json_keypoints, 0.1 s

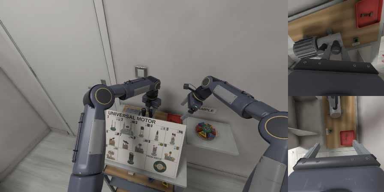R 605 -77 212, -1 42 -91, 100 1 -1, 110. L 608 116 148, 0 0 -100, -36 -93 0, 31. Base. Camera 57 21 748, 74 19 -64, 25 -97 0
{"right": {"points": [606.0, -127.6, 320.9, 539.8, -77.6, 212.6, 669.4, -76.7, 211.5]}, "left": {"points": [608.0, 116.2, 268.0, 598.7, 92.3, 148.0, 616.9, 140.0, 147.9]}, "base": [0.0, 0.0, 0.000]}

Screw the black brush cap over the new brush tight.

{"right": {"points": [606.0, -127.9, 320.9, 539.8, -77.8, 212.6, 669.4, -76.9, 211.4]}, "left": {"points": [608.4, 115.6, 268.3, 596.4, 84.7, 148.4, 619.7, 146.5, 148.3]}}
